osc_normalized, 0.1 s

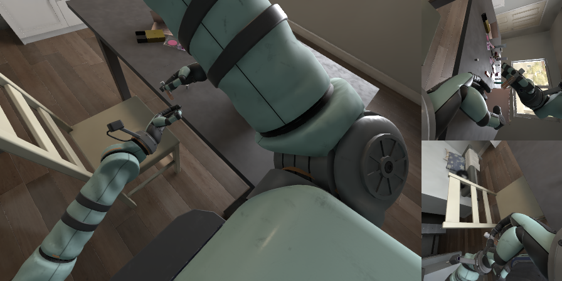R 430 -225 219, -11 99 -8, 68 1 -73, 0, tips 14 31 89, 16 47 91, 6 38 53. L 387 -250 178, -28 -86 42, -67 49 56, 21, tips 13 -16 91, 14 -63 92, 5 -37 62. Camera 140 -54 541, 29 -44 -85, -69 -72 13

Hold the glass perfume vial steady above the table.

[-0.008, -0.002, -0.010, 0.000, 0.003, -0.005, 1.00, 0.000, 0.000, 0.000, 0.000, 0.000, 0.000, 0.000, 0.000, 0.000, 0.000, 0.000, 0.000, 0.000, 0.000, 0.000, 0.48, 0.000, 0.000, 0.000, 0.000, 0.000, 0.000, 0.000, 0.000, 0.000]
